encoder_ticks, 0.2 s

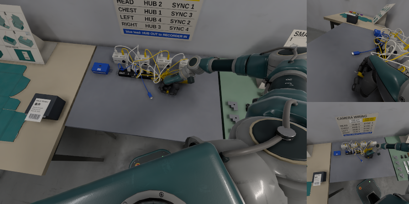R joints 59 60 -101 84 135 -40 -63, 423 -209 0, -34 22 -92, 55 84 0, 9, tips 18 30 107, 18 64 108, 7 43 74, -10 40 66, -21 39 60. Torso joints 776. Base. Head -18 65. Camera 111 -24 674, 39 -13 -91, -31 -95 0
2718,2735,904,3004,3590,1591,1337,9,18,30,107,18,64,108,7,43,74,-10,40,66,-21,39,60,776,0,0,2048,1842,2793

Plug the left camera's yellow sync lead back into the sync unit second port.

2723,2725,895,2981,3621,1567,1324,9,18,30,107,18,64,107,7,43,74,-10,40,66,-21,39,60,776,0,0,2048,1842,2793
